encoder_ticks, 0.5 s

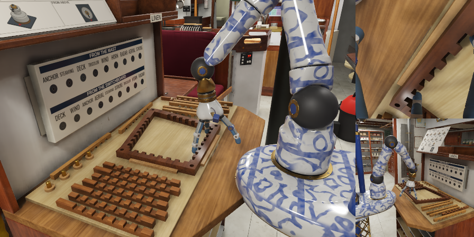R joints -119 -24 -123 133 -29 48 17, 331 -59 44, -19 0 -98, 98 1 -19, 142, tips 0 -82 147, 71 48 145, -72 47 145. Torso joints 549. Base. Camera 142 676 487, 37 -83 -43, -92 -39 -2
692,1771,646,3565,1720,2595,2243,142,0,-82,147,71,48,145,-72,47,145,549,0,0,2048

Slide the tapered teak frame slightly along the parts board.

710,1799,649,3597,1742,2581,2222,133,0,-82,147,70,30,149,-69,30,149,549,0,0,2048
